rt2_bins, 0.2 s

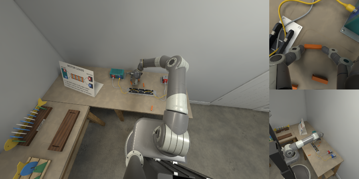R 637 288 834, -19 39 -90, 88 47 2, 48, tips 0 -40 175, 30 126 156, 0 31 179, -30 126 156. Base. Camera 9 166 1693, 52 8 -85, 15 -99 0

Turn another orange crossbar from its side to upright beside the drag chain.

0 129 127 126 155 142 130 200 128 128 128 128 128 128 128 128 128 128 128 128 128 128 128
